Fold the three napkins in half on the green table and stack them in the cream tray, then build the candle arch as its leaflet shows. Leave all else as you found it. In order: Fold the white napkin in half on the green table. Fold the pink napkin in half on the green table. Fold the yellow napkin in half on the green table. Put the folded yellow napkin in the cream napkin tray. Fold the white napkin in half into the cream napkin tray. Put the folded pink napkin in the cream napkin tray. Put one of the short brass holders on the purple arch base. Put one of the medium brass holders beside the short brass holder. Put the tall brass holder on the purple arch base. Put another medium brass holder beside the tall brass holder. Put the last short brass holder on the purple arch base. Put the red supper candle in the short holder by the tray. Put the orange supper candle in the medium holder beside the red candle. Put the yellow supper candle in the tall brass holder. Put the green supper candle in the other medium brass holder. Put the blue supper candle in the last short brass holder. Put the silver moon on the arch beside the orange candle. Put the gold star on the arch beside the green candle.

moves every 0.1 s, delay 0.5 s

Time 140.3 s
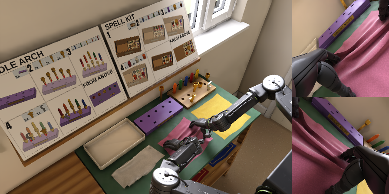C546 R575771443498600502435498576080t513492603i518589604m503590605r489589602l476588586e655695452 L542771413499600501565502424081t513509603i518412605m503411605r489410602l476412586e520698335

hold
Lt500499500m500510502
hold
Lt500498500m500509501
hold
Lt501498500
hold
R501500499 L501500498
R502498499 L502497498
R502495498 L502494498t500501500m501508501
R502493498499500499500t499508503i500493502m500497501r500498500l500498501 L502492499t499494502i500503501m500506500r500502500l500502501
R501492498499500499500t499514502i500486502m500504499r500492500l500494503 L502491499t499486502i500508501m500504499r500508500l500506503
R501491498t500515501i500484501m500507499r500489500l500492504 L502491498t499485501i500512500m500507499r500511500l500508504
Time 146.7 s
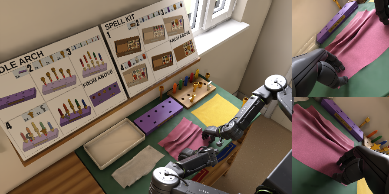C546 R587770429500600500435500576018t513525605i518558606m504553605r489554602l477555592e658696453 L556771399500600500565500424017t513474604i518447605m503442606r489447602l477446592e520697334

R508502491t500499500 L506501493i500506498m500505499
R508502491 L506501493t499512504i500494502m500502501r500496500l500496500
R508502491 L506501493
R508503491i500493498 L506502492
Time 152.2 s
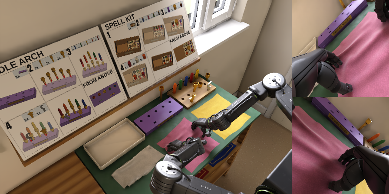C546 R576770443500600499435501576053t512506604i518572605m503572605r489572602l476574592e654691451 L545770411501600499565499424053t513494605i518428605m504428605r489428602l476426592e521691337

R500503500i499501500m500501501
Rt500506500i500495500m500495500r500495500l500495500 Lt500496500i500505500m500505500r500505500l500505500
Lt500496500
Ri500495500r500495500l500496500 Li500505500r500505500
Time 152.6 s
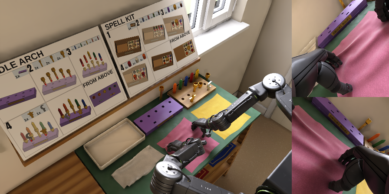C546 R576771443500600500435500576053t512506604i518572605m503572605r489572602l476574592e653692451 L545771411500600500565500424053t513494605i518428605m504428605r489428602l476426592e521692337

Rt500505500i500495500m500495500r500495500l500496500 Li500505500m500505500r500505500l500504500
R502502498t500505500i500495500r500495500l500495500 Lt500496500r500505500l500504500
Rt500505500r500495500 L502502498i500505500m500505500r500505500l500504500
Rt500505500i500495500m500495500r500495500l500496500 Lt500496500r500506500l500504500
R501503499t500505500r500495500l500495500 Lt500495500m500505500r500506500l500505500
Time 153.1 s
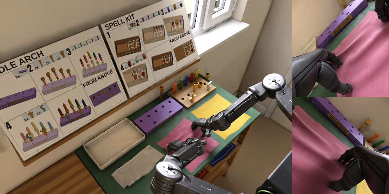C546 R576771443500600500435500576050t512508604i518570605m503570605r489569602l477570592e653692451 L544771411500600500565500424051t513493605i518430605m504430605r489432602l477431592e521692338

Rm500495500r500495500 Li500505500m500505500r500506500
Rt500505500i500499500m500495500r500495500l500495500 Lt500495500m500505500r500506500l500505500
R501502499r500495500l501495500 Lt500495500i500505500m500505500r500506500l500505500
Rt501506500m500495500r500495500l501495500 L501503499t500495500m500505500r500506500l501505500
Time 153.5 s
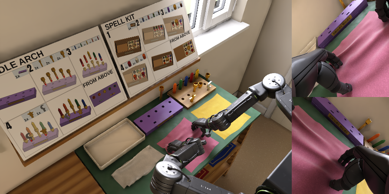C546 R576771443500600500435500576045t512510604i518569605m503567605r489562602l476565592e654692451 L544771411500600500565500424048t513492605i518431605m504432605r489438602l476436592e521692338

Rr500495500l500494500 Lt500494500i500505500m500505500r500506500l501506500
R502503499t500506500m500499500r500495500l500495500 Lt500494500i500505500m500505500r500506500l500506500
Rt500506500r500494500l500495500 Lt500493500i500505500m500501500r500506500l500505500
Rt500506500r500494500l500494500 L501502498t500492500i500506500r500506500l500506500
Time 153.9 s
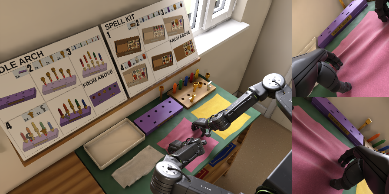C546 R576771443500600500435500576042t512511605i518569605m503564605r489557602l476560592e653692451 L545771411500600500565500424043t512490605i517432605m504436605r489445602l476440592e521692338

R501503499t500507500m500499500r500494500l500494500 Lt500491500i500506500r500506499l500506500
Rt500507500m500499500r500494500l500494500 L500503499t500491499r500506499l500506500
Rt500503499r500496500 Lt500491499i500502499l500506500
Rt502520495i500491499m500494499r501517500l500513500 Lt500492499i500502499l500505500
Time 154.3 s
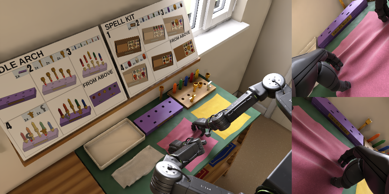C546 R576771443500600500435500576037t512516605i518568605m503564605r489550602l477552592e654692451 L544771411500600500565500424037t512486605i517435606m504438606r489453603l477449592e521692338

R501502500t504535486i499482497m500490498l500517500 L501503499
R501502500t506541478i499476494m500487496r501514499 Lt500494500i500501500
R501502499t504527483i499480494m501487496r500503500l501504499 Lt501491498i500504500m500503500r500488501l499494500
Rt502514492i500485495m501490497r500498500l501497499 L500502499t503475490i500513497m500508498r500482500l501482500
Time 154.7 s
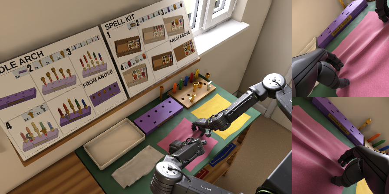C546 R576770442500600499435500576036t512518605i518568605m503565605r489543603l476545592e654692451 L545771411500600500565500424030t512479605i518436606m504438605r489460602l476455592e521692337

R500502500t502514492i500484494m500491498r500497500l500496500 Lt506461478i499521493m500512496r501486500l501485500
Rt502514491i500483494m500492498r500497500l500496500 Lt505467478i499520493m500513496
R501503499t502515490i500482493m500492497l500497500 Lt504477484r500499500l500499499
Rm500492497r500499500l500497500 L501501499i500518494m500507498r500501500
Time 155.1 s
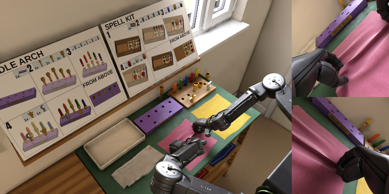C546 R576771443500600500435500576000t515548594i517555604m503556603r490557602l476560592e654692451 L545771411501600500565499424024t512475605i518438605m504438605r489461602l476460592e521692337

Rt502515489i499481493r500499500 L500502500t504479485i500519493m500507498r500502500l500501500
R500502499t502516489m500492497 Lt504478485i500520493m501508498r500502500l500501500
R500503499i499480493m500492497r500499501l500499500 Lm501508497r500502500l500502500
Rm500492497 Lt504478484
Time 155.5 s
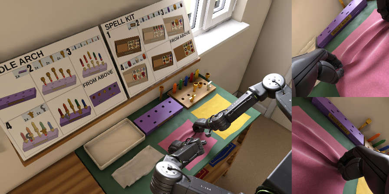C546 R576771443500600500435500576000t515550595i517555604m504551603r490552602l477555592e654692451 L545771411501600499565499424000t514454598i517445604m503447603r490445602l477444592e521692337

Rt503517488i500479492m500491497l500498500 Li499521492m500509497r500501500
Rr500499500 Lt503477483r500501500
R501503500t503518487m501491496 L501503500500500500500
Ri500478491m501490496r500499500l500499500 Ll500501500
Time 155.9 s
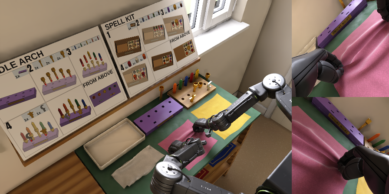C546 R576771442500600500435500576000t515550596i517555604m504551603r490551601l477553592e654692451 L545771411500600500565499424000t514454598i517445604m503447604r490447602l477445592e521692337

L501502499t504477483
Rt503518486
Rl500499500 Li499522491
Rt503519486
Rr500500501 Lr500501500
L500502499m501509496
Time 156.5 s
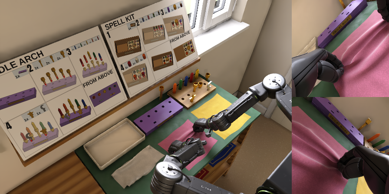C546 R576771443500600500435500576000t515550597i517555605m503550604r489549602l477551592e654692451 L545771411500600500565500424000t514454599i517444605m503448604r490449602l476447592e521692338

Rt503519485i498478491m501490495 Li504522492
Rl500499500
Rr500501500
R500503498
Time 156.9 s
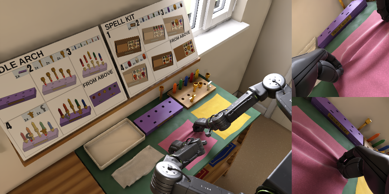C546 R576771443500600500435500576000t515551597i519554605m503549604r490547602l476550592e654692451 L545771411500600500565500424000t513453599i513444604m503447604r490449602l476448592e521692338

hold
hold
hold
hold
hold
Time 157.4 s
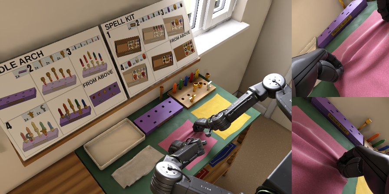C546 R576771443500600500435500576000t515551597i519554605m505549605r490547602l476549592e654692452 L545771411500600500565500424000t515453599i516444605m504448604r490450602l476448592e521692337

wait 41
R501498498 L500498500
R501493497 L500493500
R501489498 L500488500
R501485498m499490495 L500484499
R502483498t503516488r500499500 L501483499
R502482498l501499500 L501482499
R502482498t500482510i499505503m500504504r500498500l501498500 L500483500
R501487499t500484510i499503503m500501504r500495500l500495500 L500487500
Rt501484508i499500502m501499502r500496500l500496500 L500492500
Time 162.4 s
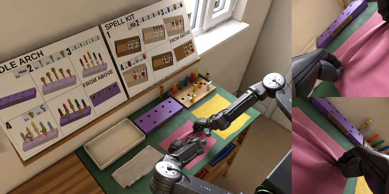C546 R576769443500600500435500576000t514555595i519548603m504545602r490547602l476549592e655691452 L544769411500600500565500424000t515453599i516444605m504448604r490450602l476448592e521690336

Rt501485506i499496500m501497501
R501499499t501485505i499494500
Rt500486504m500500501
Rt500490503i499497500m500499500
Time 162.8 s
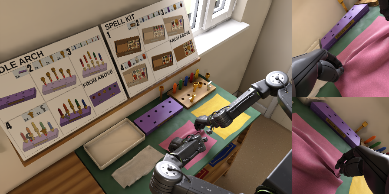C546 R576764442500600499435500576000t512554596i519546603m503544603r490546602l477548592e656688452 L544764411500600500565500424000t515453599i516444605m504448604r490450602l476448592e521688335

Rt500491502i500498499
Rt500493502
Rt499493502m500501500
hold
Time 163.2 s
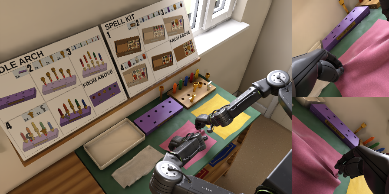C546 R576762442500600499435501576000t512549600i519546606m503541606r490542602l477544592e656687452 L544762411500600500565499424000t515453599i516444605m504448604r490450602l476448592e521687335

Rt499494502i501500500
Ri500501500
Rt498494502i500501500
Ri500501500
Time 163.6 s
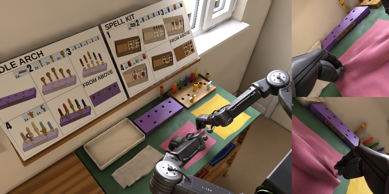C546 R576762442500600499435501576000t512546599i519545606m503539605r490542602l477544592e656687452 L544762411500600500565500424000t515453599i516444605m504448604r490450602l476448592e521687335

Rt498494501
Rt498493501m499502501
Ri501502500
Rt497494501
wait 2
Rt497495502i501504501
hold
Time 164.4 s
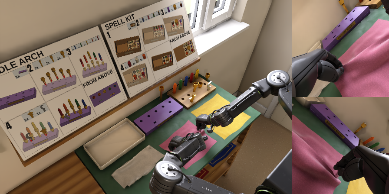C546 R576762442500600499435501576000t512544598i520544606m503538604r490542602l477544592e656687452 L544762411500600500565500424000t515453599i516444605m504448604r490450602l476448592e521687335

Rt497495502m500503501
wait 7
Rt496494501i501503500
hold
hold
Rt496495502
hold
hold
hold
hold
hold
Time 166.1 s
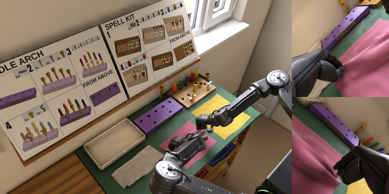C546 R576762442500600499435501576000t512542596i521544606m503538603r490542602l477544592e656687452 L544762411500600500565500424000t515453599i516444605m504448604r490450602l476448592e521687335

hold
hold
hold
hold
hold
hold
hold
hold
hold
hold
hold
Ri501504501
hold
hold
hold
hold
hold
hold
hold
Ri500501500
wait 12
Li500523491
hold
hold
hold
Rt496496502
hold
hold
